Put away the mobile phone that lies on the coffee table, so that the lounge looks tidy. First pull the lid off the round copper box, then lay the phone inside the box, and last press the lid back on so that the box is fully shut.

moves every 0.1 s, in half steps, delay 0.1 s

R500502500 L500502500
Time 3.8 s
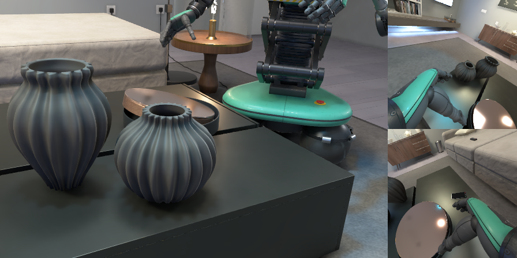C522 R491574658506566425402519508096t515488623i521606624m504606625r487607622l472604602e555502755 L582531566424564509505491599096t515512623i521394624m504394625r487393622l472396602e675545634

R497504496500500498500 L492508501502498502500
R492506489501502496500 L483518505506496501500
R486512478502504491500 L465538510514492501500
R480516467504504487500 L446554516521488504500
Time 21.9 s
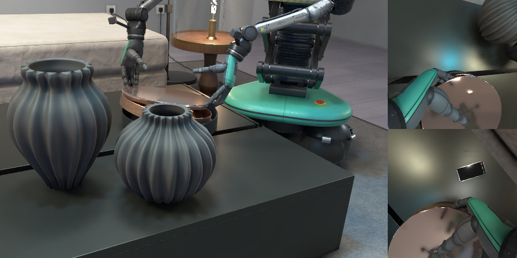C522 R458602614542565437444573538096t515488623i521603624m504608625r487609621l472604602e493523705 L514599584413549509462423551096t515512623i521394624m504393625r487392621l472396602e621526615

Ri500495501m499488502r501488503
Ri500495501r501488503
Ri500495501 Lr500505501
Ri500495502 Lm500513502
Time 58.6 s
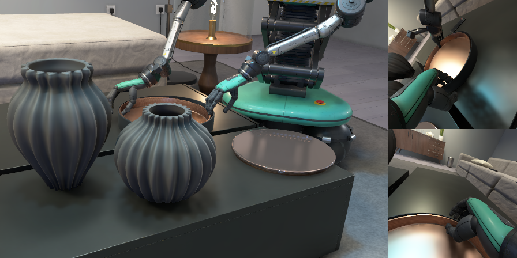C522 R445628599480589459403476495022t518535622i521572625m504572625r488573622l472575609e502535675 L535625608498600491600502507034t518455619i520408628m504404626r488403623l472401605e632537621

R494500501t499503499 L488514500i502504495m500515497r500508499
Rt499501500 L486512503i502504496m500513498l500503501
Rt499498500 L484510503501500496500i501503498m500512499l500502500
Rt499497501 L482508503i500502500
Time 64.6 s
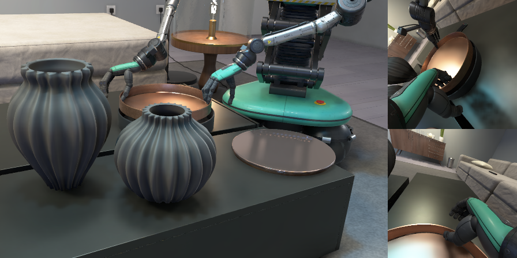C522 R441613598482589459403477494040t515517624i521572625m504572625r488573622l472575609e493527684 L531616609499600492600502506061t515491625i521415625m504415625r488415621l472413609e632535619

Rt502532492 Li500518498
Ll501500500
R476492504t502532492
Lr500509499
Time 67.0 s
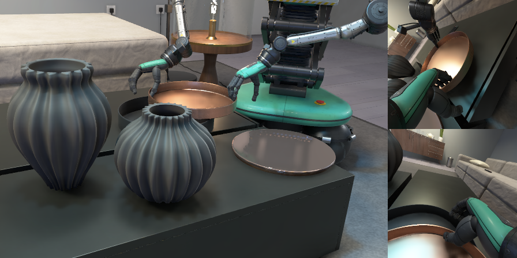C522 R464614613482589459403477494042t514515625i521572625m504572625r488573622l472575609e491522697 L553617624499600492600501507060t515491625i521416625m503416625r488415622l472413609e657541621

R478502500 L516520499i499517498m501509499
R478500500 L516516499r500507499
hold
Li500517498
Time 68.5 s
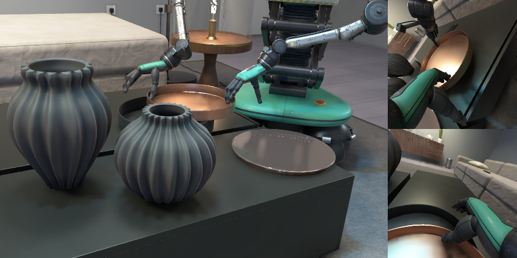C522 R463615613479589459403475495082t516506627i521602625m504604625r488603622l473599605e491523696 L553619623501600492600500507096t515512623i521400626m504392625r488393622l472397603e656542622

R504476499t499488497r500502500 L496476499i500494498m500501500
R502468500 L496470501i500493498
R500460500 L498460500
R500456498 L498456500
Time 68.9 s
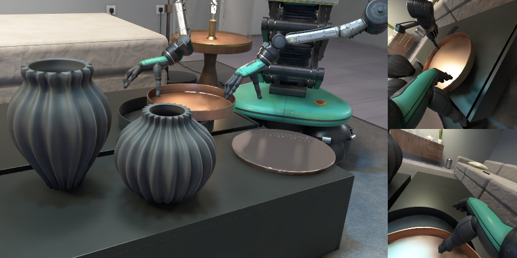C522 R464610613479589459403475495096t515489623i521605624m504606625r488607622l473601604e489520698 L553615623501600491600500507096t515513623i521398626m504393625r488393622l472399604e656541620

R498460498 L500460500e507486480
R498470498 L500472500
R498486500 L500486500
hold
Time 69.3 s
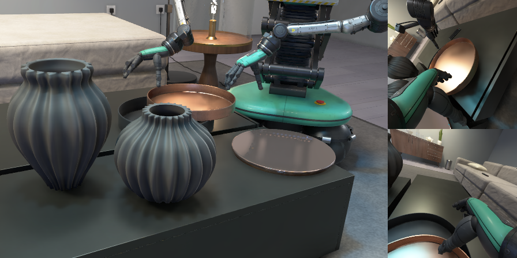C522 R463601613479589459403475495096t515488623i521605624m504606625r488607622l473601604e485514699 L553606623501600492600500507096t515513623i521395624m504393625r488393622l472399604e658539617

hold
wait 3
R500500500
hold
hold
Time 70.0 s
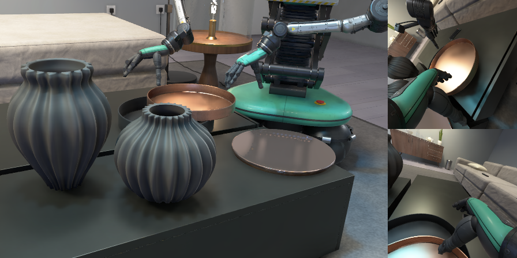C522 R463601613479589459403475495096t515488623i521605624m504606625r488607622l473601604e485514699 L553606623501600492600500507096t515513623i521395624m504393625r488393622l472399604e658539617

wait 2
R492504503502500500500 L507502495500496500500
R483504509504500497500 L516502489502490498500
R471504518508498497500 L529502478504480497500
R462504525509498496500 L538500473506472497500
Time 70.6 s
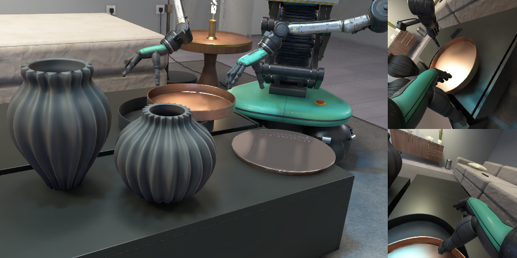C522 R462601614480590461403476495096t515488623i521605624m504606625r488607622l473601604e485513699 L554606622502600492599499511096t515513623i521395624m504393625r488393622l472399604e659539618

R455506531511500494500 L547502467505468495500
R453508533513500494500 L549502467505466495500
R450510536513498494500 L551504466507464495500
R446512536515498493500 L551504470509464494500
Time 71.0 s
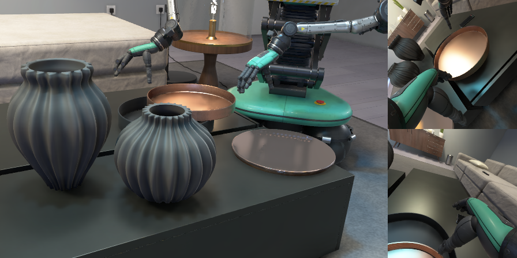C522 R453602620484593468402480492096t515488623i521605624m504606625r488607622l473601604e482507700 L563605616506600497595496532096t515513623i521395624m504393625r488393622l472399604e667540620

R444514537515498493500 L551504470507466495500e533494504
R444516537515498493500 L552504472507466495500
R444520539515498493500 L552504474509466494500
R444524539515498493500 L553504476509466494500
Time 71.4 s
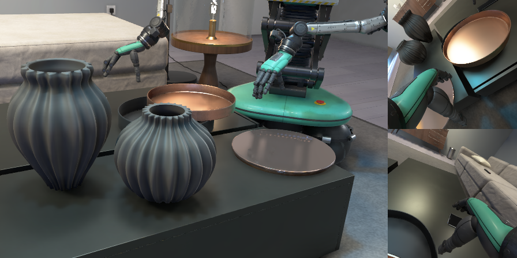C522 R442605628489597477402486488096t515488623i521605624m504606625r488607622l473601604e481502700 L574606610509599505584490554096t515513623i521395624m504393625r488393622l472399604e674540622

R444530537515498493500 L551504478509466496500
R446534536515500493500 L549504479509466496500
R450534536515500493500e501512486 L547506481511466496500
R453532533513498495500e501512484 L545506481512466498500
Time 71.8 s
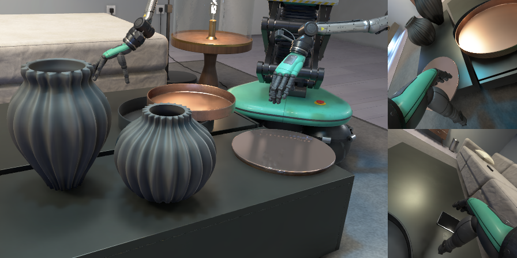C522 R431611636495599488401493486096t515488623i521605624m504606625r488607622l473601604e481504699 L585606606510599514568483572096t515513623i521395624m504393625r488393622l472399604e680539625

R458530526509498496500 L546506483512466498500
R468530522509500496500 L542506486510468498500
R471526520508500499500 L540504486510468498500
R475524517506500499500 L536504487510470498500e518490501
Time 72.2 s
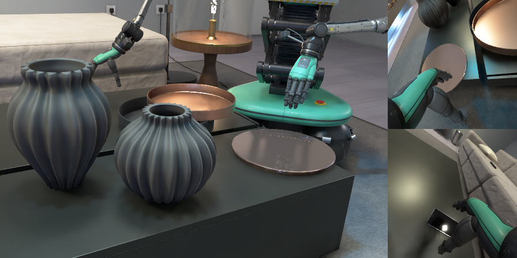C522 R422617642499600496401498485096t515488623i521605624m504606625r488607622l473601604e482509695 L594607603507597524548476584096t515513623i521395624m504393625r488393622l472399604e685539628

R480520514506500499500 L528504489508478499500
R487514508 L517504493506486499500
R494508503502500500500 L508504499504492499500
hold
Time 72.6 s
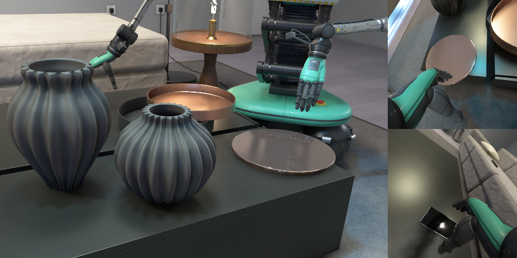C522 R419621645500600500401500484096t515488623i521605624m504606625r488607622l473601604e484513693 L599607601503595531533470590096t515513623i521395624m504393625r488393622l472399604e688537629

R498502500
hold
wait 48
R498512500t500502501i500498501m500497500r500497500l499502499
R496524501500498500500
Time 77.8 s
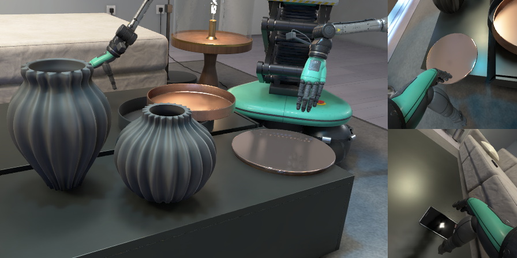C522 R418621645500600500401500484096t515488623i521605624m504606625r488607622l473601604e484514692 L600607601502595531532470590096t515513623i521395624m504393625r488393622l472399604e688537629

R496538501
R494544503500496500500
R496542501
R496536501
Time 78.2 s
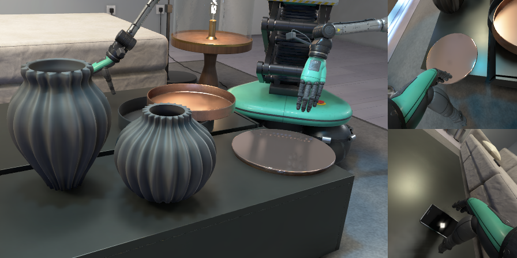C522 R418627646500600500402500483096t515490624i521603625m504604625r488604622l472602604e488520688 L600607601502595531532470590096t515513623i521395624m504393625r488393622l472399604e688537629

R498530500
R498526500
R498522500
R498518500
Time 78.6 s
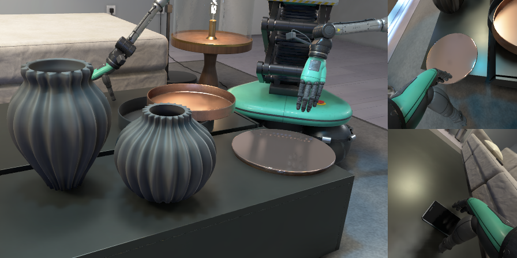C522 R417633646500600500402500482096t515490624i521603625m504604625r488604622l472602604e492526682 L600607601502595531532470590096t515513623i521395624m504393625r488393622l472399604e688537629

R496512499
hold
hold
hold
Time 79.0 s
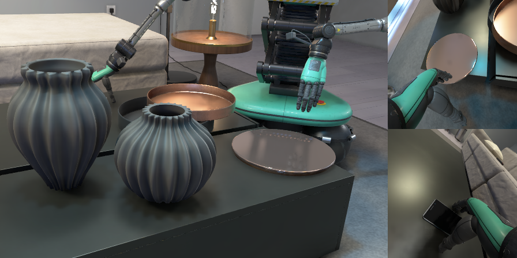C522 R417634646500600500402500482096t515490624i521603625m504603625r488604622l472602604e495528678 L600607601502595531532470590096t515513623i521395624m504393625r488393622l472399604e688537629

hold
R498506498t500504500i500497500m500497500r500498500l500497501
R498508498t500506500i500495500m500495500r500496500l500496502
Ri500495500m500495500r500496500l500495502
Rt500503501i500495500m500494500r500496500l500495502
